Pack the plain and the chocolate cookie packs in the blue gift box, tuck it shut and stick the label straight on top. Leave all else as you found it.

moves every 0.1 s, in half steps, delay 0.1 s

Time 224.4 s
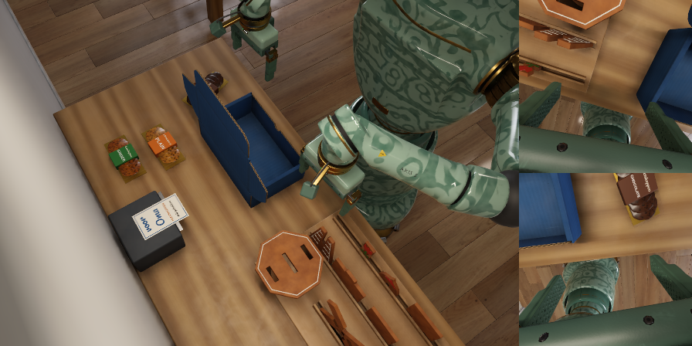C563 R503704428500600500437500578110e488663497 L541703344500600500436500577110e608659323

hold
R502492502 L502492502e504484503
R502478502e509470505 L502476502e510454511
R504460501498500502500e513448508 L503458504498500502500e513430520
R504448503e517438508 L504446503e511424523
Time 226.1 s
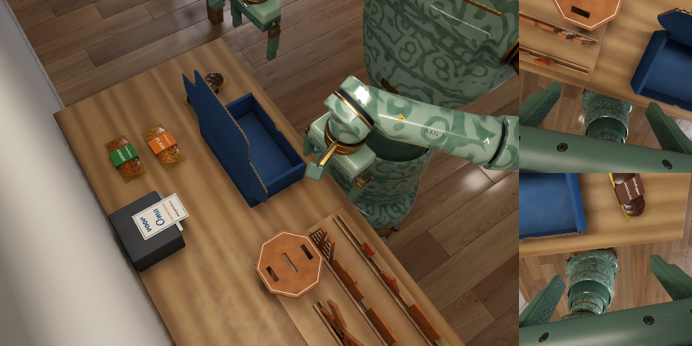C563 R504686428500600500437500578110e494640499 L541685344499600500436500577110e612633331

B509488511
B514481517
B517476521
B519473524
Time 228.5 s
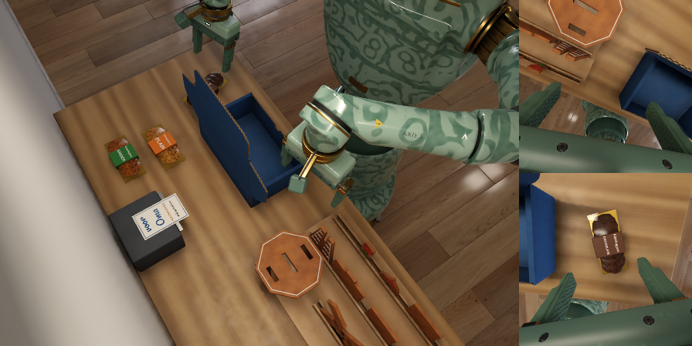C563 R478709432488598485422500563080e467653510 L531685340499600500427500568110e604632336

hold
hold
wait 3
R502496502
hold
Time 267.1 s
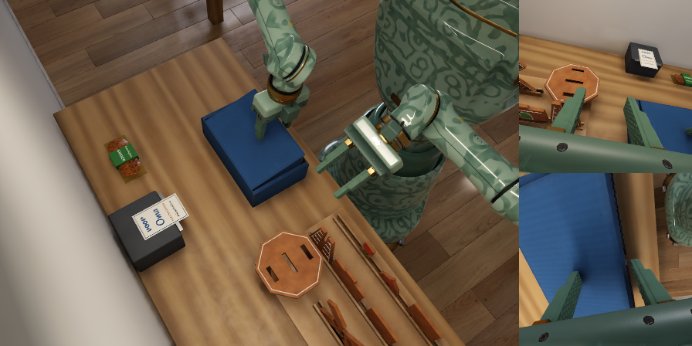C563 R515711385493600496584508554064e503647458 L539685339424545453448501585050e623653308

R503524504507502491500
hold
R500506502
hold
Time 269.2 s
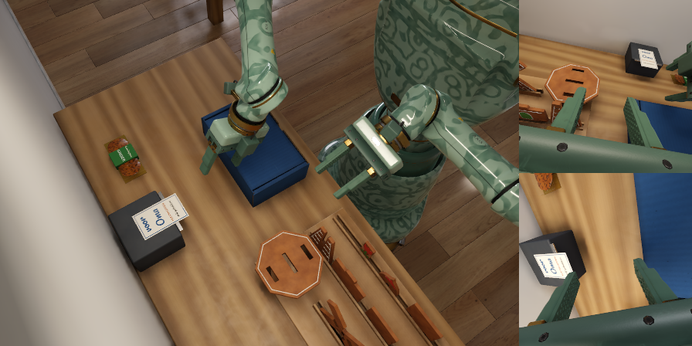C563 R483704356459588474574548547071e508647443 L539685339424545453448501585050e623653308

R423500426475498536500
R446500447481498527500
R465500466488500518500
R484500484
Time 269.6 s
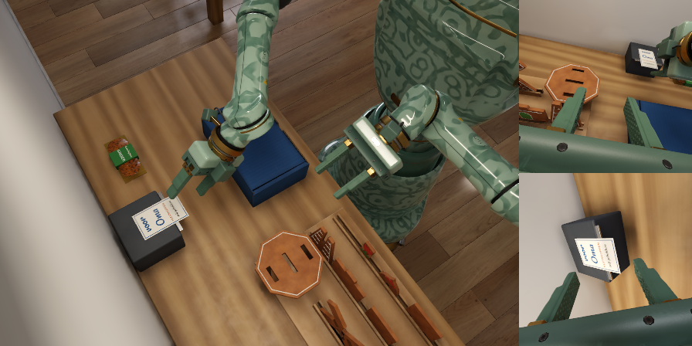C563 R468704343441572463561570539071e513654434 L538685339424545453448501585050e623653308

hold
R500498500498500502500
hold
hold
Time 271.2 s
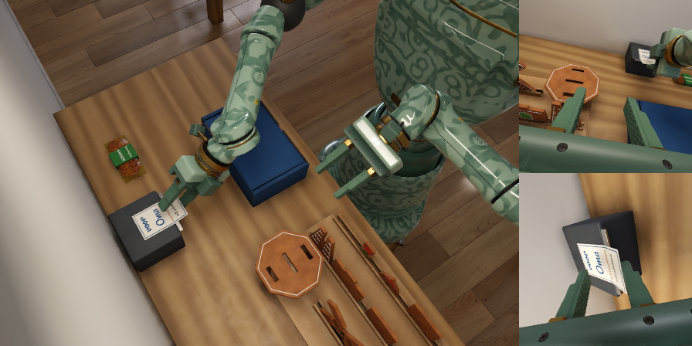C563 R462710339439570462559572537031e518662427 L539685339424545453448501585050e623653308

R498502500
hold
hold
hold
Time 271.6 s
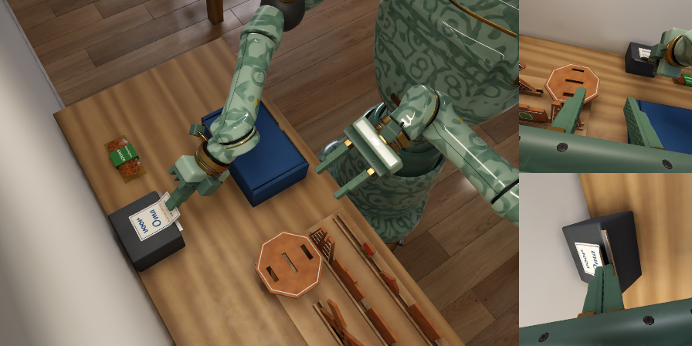C563 R461710339439570462559572537000e518662428 L538685339424545453448501585050e623653308

hold
hold
hold
R502484502
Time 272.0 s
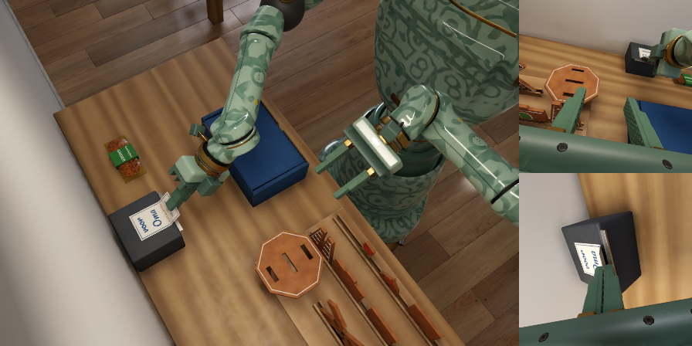C563 R461711339439570462559572537000e518662428 L538685339424545453448501585050e623653308

R504472503
R511454509
R518438516
R535436534
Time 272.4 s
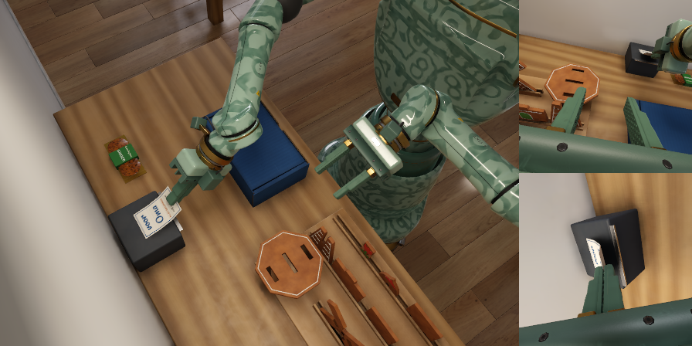C563 R463703340439570462559572537000e517658429 L538685339424545453448501585050e623653308

R551446552
R568468570
R579488580
R586498587
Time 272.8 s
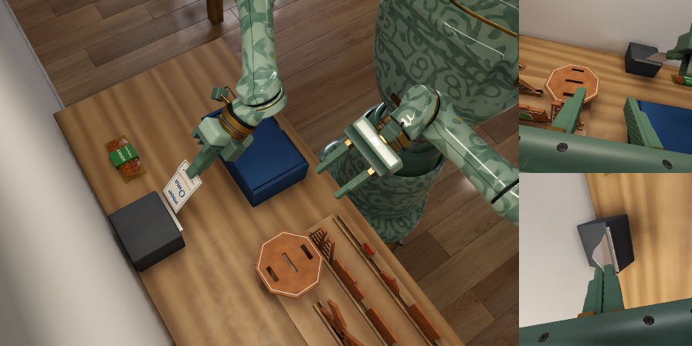C563 R475694351439569462559572536000e510646442 L538685339424545453448501585050e623653308

R586500587
R586500587
R586502585
R577502576
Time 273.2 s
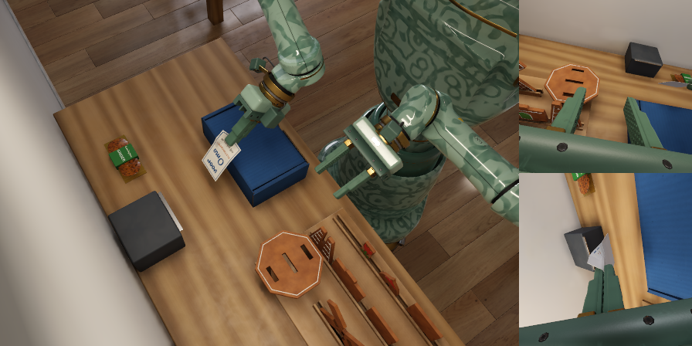C563 R493694369439569461558573536000e505638456 L538685339424545453448501585050e623653308

R563502564
R542500545
R526500527
R514500512
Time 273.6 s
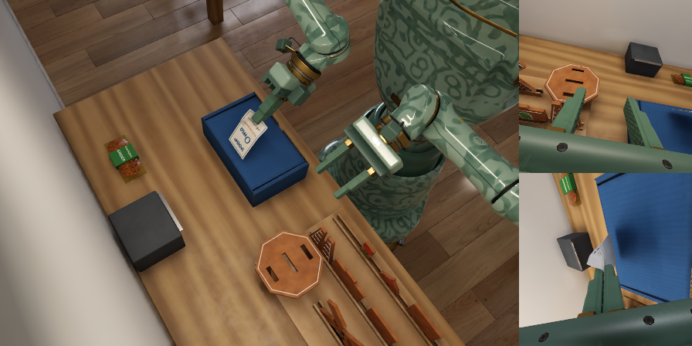C563 R505694381439569461559573536000e505634462 L539685339424545453448501585050e623653308

hold
hold
hold
R500512500502500498500
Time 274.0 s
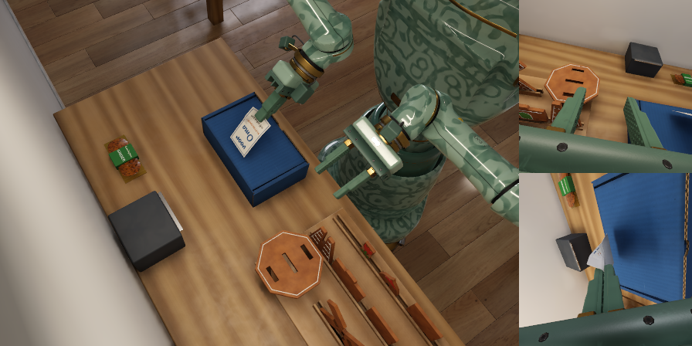C563 R506694381439569462559572536000e505633462 L538685339424545453448501585050e623653308

R500528502503500496500
R509538507503500494500
R518542512505500491500
R522542513507500491500
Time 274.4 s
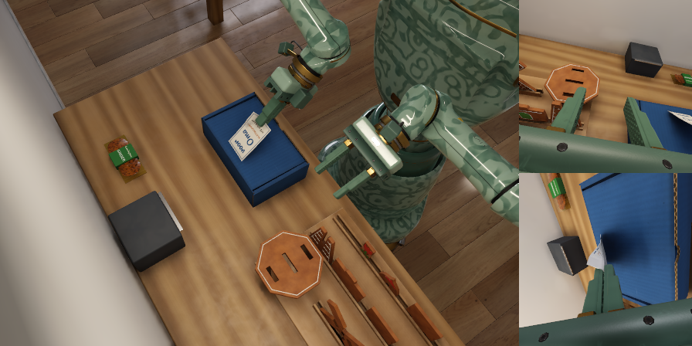C563 R507700382441572463562569538000e504636461 L538685339424545453448501585050e623653308

R518540512505500491500
R511538509503500494500
R507532505503500496500
R504520501
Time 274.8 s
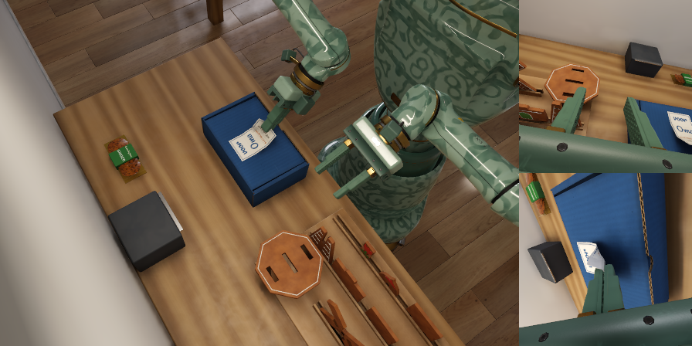C563 R510709384445577466565564540000e503641460 L538685339424545453448501585050e623653308

R502510502502500498513
hold
hold
hold
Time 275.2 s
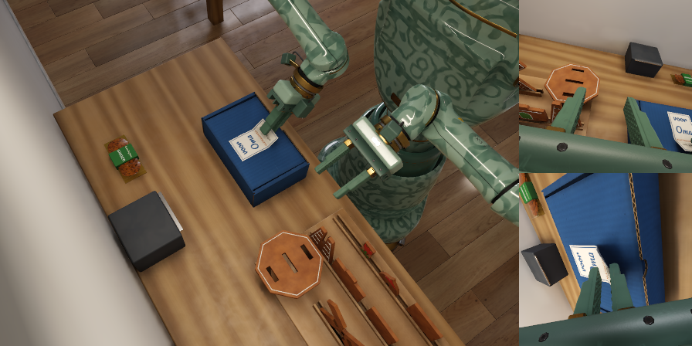C563 R511711384446578467566563541013e503643459 L539685339424545453448501585050e623653308

hold
R500498500502500498500
R498498500503500496500
R494498497508500487503
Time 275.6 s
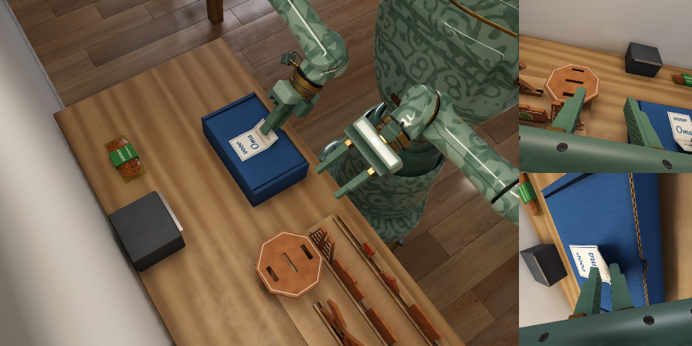C563 R511711384447579468567562541013e503643459 L539685339424545453448501585050e623653308

R489496493515500476515
R487496492520500469500
R489498491523500465515
R489502491525500462500
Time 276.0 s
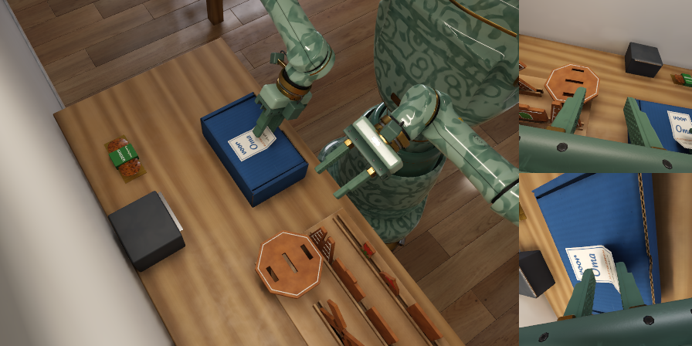C563 R508711383463590478577543548041e503643461 L539685339424545453448501585050e623653308

R491504493523500463514
R491506495523500463500
R494508497523500465510
R498510498520500467500
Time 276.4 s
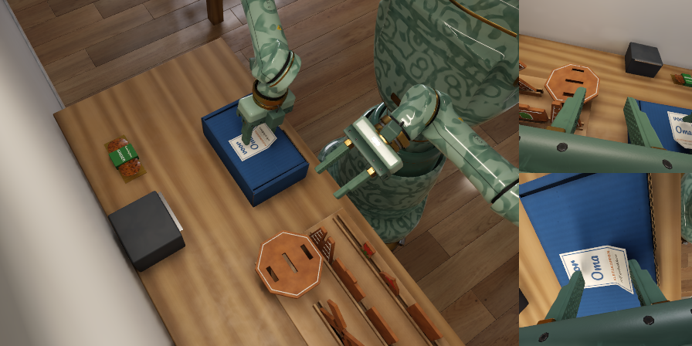C563 R506712382491599495585510552067e503645457 L539685339424545453448501585050e623653308

R502508502517500474500
R502508502512500482500
R502510502
R502508502502500498500
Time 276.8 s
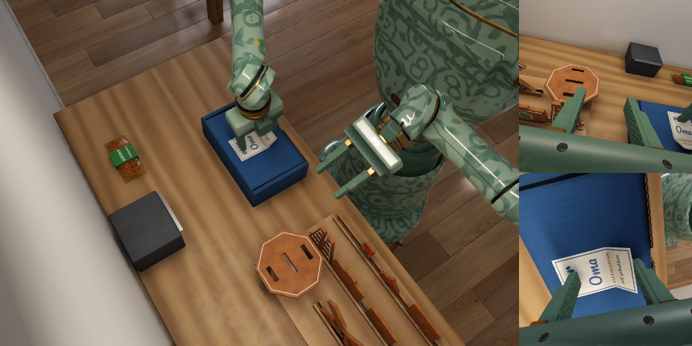C563 R506714382509599505585490552067e505648450 L538685339424545453448501585050e623653308

hold
hold
R504506503
R507506505502498500509
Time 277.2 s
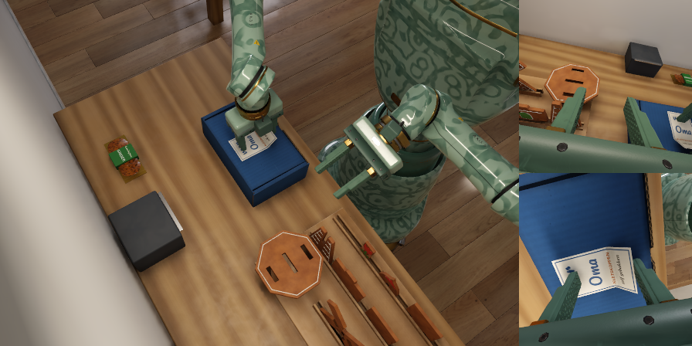C563 R506714382508600505585490552067e505648450 L539685339424545453448501585050e623653308

R511506509
R513506508502500498513
R513504508
R511506509502500498506
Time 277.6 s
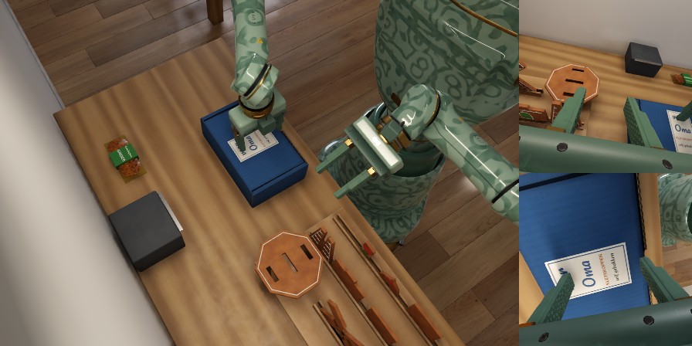C563 R508713382508600505585491553086e505648451 L539685339424545453448501585050e623653308

hold
R505502505
R509494507
R516486512
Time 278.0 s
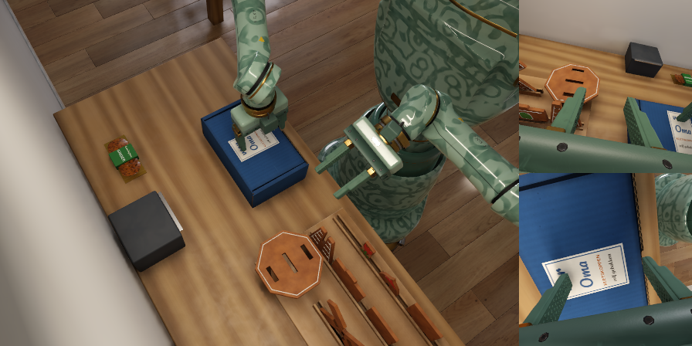C563 R509713383508600505584491553092e505647452 L539685339424545453448501585050e623653308

R529486522
R540496527
R533510520
R517520510
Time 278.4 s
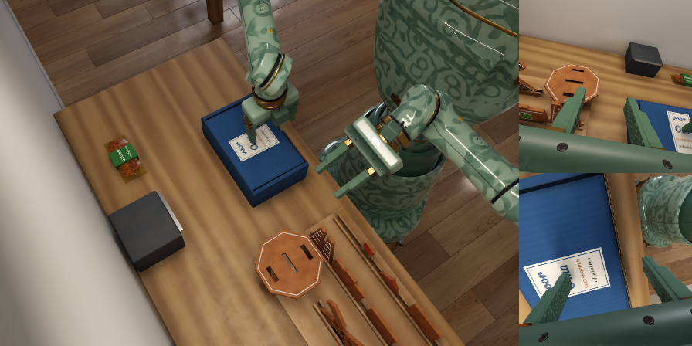C563 R515712387508600505584490553092e504646455 L539685339424545453448501585050e623653308

R506516503
R502506502
R502502502
R504496503
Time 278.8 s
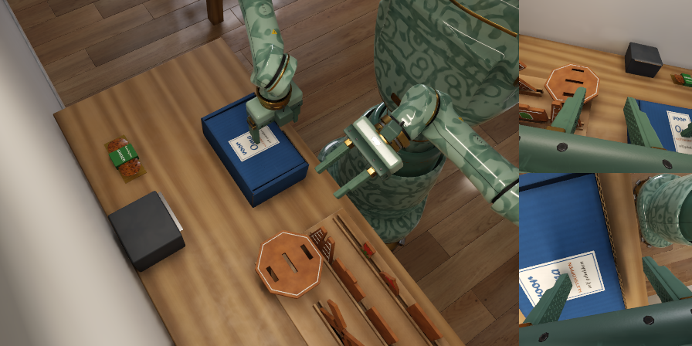C563 R516714388508600505585491553092e503647456 L539685339424545453448501585050e623653308

R513490510
R524486517
R531492522
R531506520
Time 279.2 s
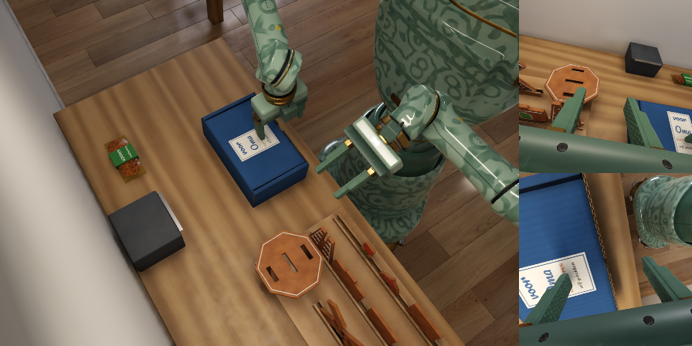C563 R520712390508599505584490553092e503646457 L539685339424545453448501585050e623653308

R522514513
R509514505
R502508502
hold
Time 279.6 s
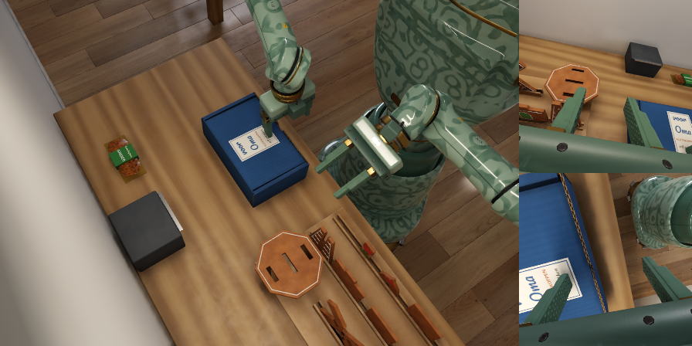C563 R523714392508600505584490553092e502647459 L539685339424545453448501585050e623653308

hold
R502492502
R503476504500500498497
R503446510497500504500
R504424516492500513491
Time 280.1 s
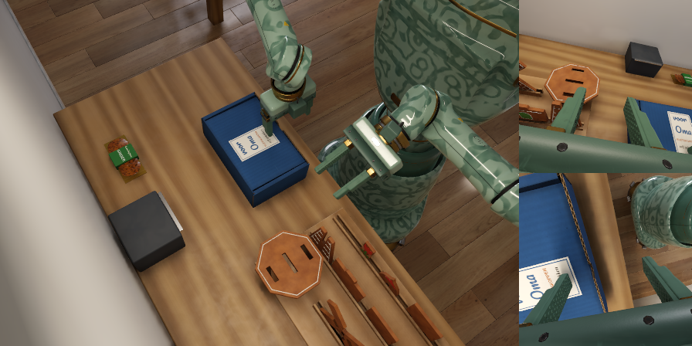C563 R524712392508600505584490553092e502646459 L538685339424545453448501585050e623653308

R507414525485500522500
R510420533482500529500e504452548
R510442529485500524500
R507464519490500515500
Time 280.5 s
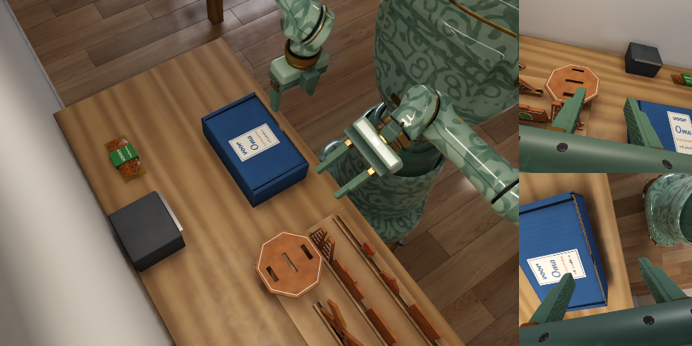C563 R525695397493600495585509553083e503636467 L539685339424545453448501585050e623653308

R503482508
R503494504500500502497
hold
R500500500
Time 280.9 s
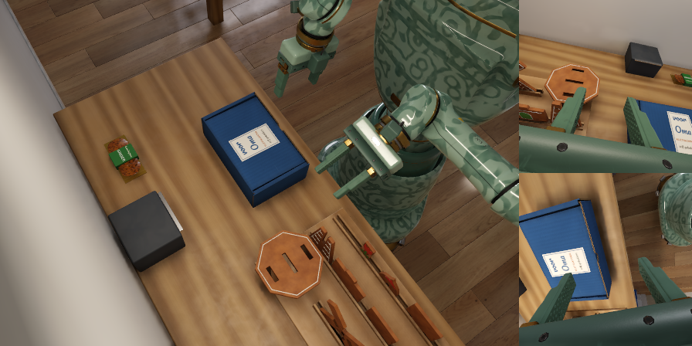C563 R526690400486599491584517552080e504633471 L539685339424545453448501585050e623653308

hold
hold
hold
hold
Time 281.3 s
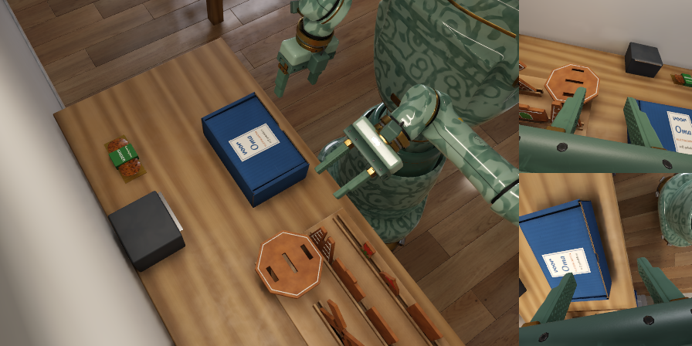C563 R526690400486599491584517552080e504633470 L538685339424545453448501585050e623653308

hold
hold
hold
hold
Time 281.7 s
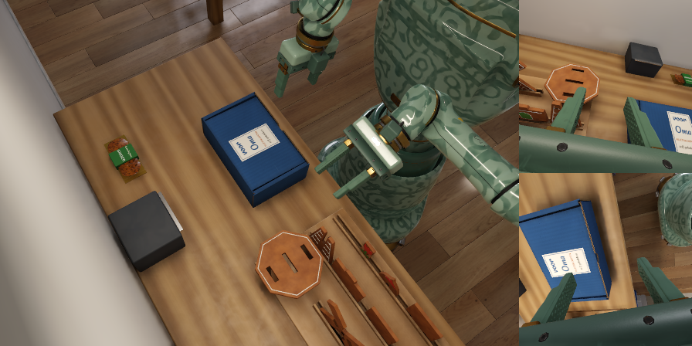C563 R526691400486599491584517552080e504633470 L538685339424545453448501585050e623653308

hold
hold
hold
hold
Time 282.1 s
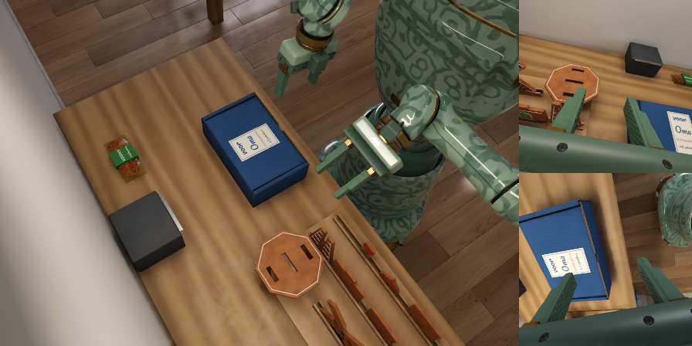C563 R526691400486599491584517552080e504633470 L538685339424545453448501585050e623653308

done
